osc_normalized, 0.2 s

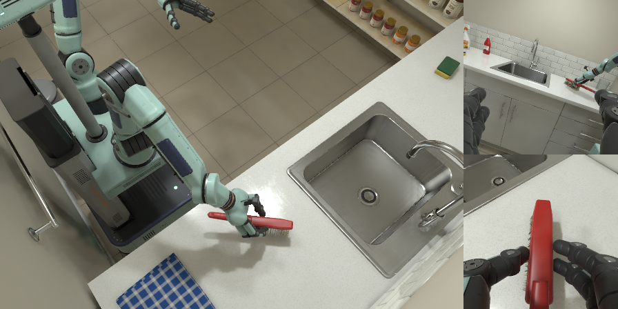R 231 -732 88, 42 -42 -81, -71 -71 0, 31, tips 0 -27 176, 15 27 178, -15 27 178. L 510 27 235, 10 -99 -10, -93 -13 35, 152, tips 0 92 177, 15 -91 178, -15 -91 178. Camera -71 -977 1253, 29 38 -88, 79 -61 -1

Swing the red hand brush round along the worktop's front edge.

[0.012, 0.085, 0.016, -0.004, -0.005, 0.073, 0.79, 0.000, 0.000, 0.000, 0.000, 0.000, 0.000, 0.000, 0.000, 0.000, 0.000, 0.000, 0.000, 0.000, 0.000, 0.000, -1.00, 0.000, 0.000, 0.000, 0.000, 0.000, 0.000, 0.000, 0.000, 0.000]
